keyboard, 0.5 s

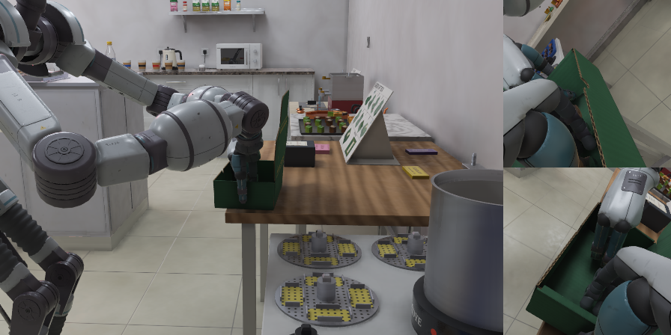R -22 405 1297, -2 99 -13, 14 13 98, 33, tips 21 31 153, 30 84 154, 6 84 154. L -16 419 1450, 28 96 -6, 7 4 100, 10, tips 20 -42 152, 29 -71 153, 6 -75 154. Base. Camera 492, 0 25 97, 100 1 0

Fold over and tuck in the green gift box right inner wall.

R> a1 f1 s4 k2 x25 thumb 2 21 -6 index 0 -14 -2 middle 0 -7 -2 L> x1
